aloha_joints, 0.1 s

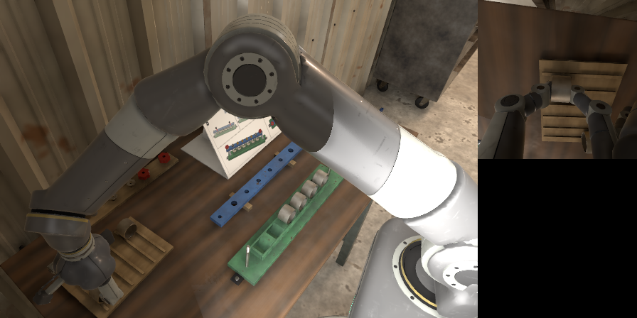R joints -8 51 19 89 -35 52 31, 629 225 42, 0 -1 -100, 99 -14 0, 0, tips 0 -11 175, 30 122 159, 0 8 177, -30 120 161. Torso joints 815. Base. Camera 217 410 816, 32 -62 -72, -88 -47 2
[-0.148, 0.890, 0.330, 1.545, -0.613, 0.900, 0.540, 0.00, 0.000, -0.011, 0.175, 0.030, 0.122, 0.159, 0.000, 0.008, 0.177, -0.030, 0.120, 0.161, 0.815, 0.000, 0.000, 0.000]

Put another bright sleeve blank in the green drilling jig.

[-0.137, 0.850, 0.337, 1.567, -0.607, 0.919, 0.525, 0.00, 0.000, 0.008, 0.165, 0.030, 0.114, 0.165, 0.000, -0.021, 0.159, -0.030, 0.112, 0.167, 0.815, 0.000, 0.000, 0.000]
